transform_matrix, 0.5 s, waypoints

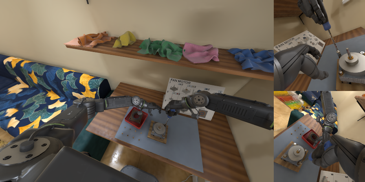R 481 -72 248, -2 -2 -100, 12 99 -2, 21, tips 13 21 104, 20 55 105, 6 54 105, -9 37 47, -18 36 43. L 518 13 141, -4 -43 -90, -51 79 -35, 49, tips 13 -8 104, 20 -70 106, 5 -70 105, -8 -34 55, -18 -33 50. Base. Camera 131 27 751, 66 23 -71, 33 -94 0
right matrix: -0.992 0.122 -0.015 0.481 0.123 0.992 -0.023 -0.072 0.012 -0.025 -1.000 0.248; gripper: 0.021; thumb: 0.013 0.021 0.104; index: 0.020 0.055 0.105; middle: 0.006 0.054 0.105; ring: -0.009 0.037 0.047; little: -0.018 0.036 0.043
left matrix: -0.859 -0.510 -0.043 0.518 -0.446 0.787 -0.426 0.013 0.251 -0.347 -0.904 0.141; gripper: 0.049; thumb: 0.013 -0.008 0.104; index: 0.020 -0.070 0.106; middle: 0.005 -0.070 0.105; ring: -0.008 -0.034 0.055; little: -0.018 -0.033 0.050
base: 0.000 0.000 0.000

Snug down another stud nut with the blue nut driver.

right matrix: -0.990 0.139 -0.017 0.478 0.140 0.990 -0.023 -0.071 0.013 -0.025 -1.000 0.249; gripper: 0.006; thumb: 0.014 0.044 0.096; index: 0.018 0.042 0.101; middle: 0.005 0.045 0.102; ring: -0.009 0.036 0.048
left matrix: -0.859 -0.510 -0.043 0.519 -0.446 0.787 -0.426 0.013 0.251 -0.347 -0.904 0.141; gripper: 0.050; thumb: 0.013 -0.009 0.105
